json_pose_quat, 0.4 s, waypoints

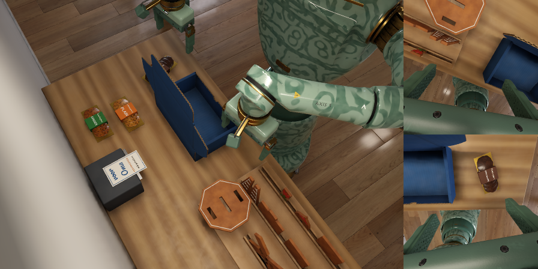R 445 -215 1048, -1 0 -100, 0 -100 0, 110. L 543 135 1054, 0 0 -100, 0 -100 0, 110. Base. Camera 888 303 1793, -34 -30 -89, -71 71 3
{"right": {"position": [0.445, -0.215, 1.048], "rotation": [0.000, -1.000, 0.001, 0.003], "gripper": 0.110}, "left": {"position": [0.543, 0.135, 1.054], "rotation": [0.001, 1.000, 0.000, 0.000], "gripper": 0.110}, "base": [0.000, 0.000, 0.000]}

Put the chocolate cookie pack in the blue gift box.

{"right": {"position": [0.445, -0.215, 1.049]}, "left": {"position": [0.543, 0.135, 1.055]}, "base": [0.011, -0.016, 0.026]}
